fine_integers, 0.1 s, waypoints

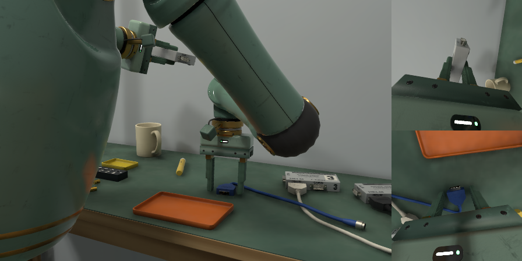R 460 -235 17, -6 0 -100, -2 100 0, 58. L 549 -65 307, 88 -44 -18, -8 23 -97, 23. Camera -357 -458 311, 92 33 -19, 34 -94 0
45968,-23477,1742,264,-30849,-53,5843,54865,-6532,30745,-8881,17437,-13089,2318

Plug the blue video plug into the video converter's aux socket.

45978,-23461,1369,490,-30909,-50,5843,54793,-6456,30810,-8851,17412,-13110,0
